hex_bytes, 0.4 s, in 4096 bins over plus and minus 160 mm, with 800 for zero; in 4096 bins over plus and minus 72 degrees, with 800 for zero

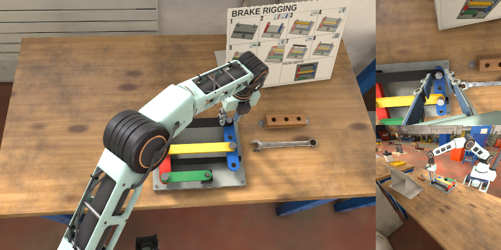R 183 882 419, 1 100 0, 97 -1 26, 38. Base. Camera 1812, 5 91 40, 100 -5 0

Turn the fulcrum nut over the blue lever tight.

7EB7DD59C7F48D4886923800800800
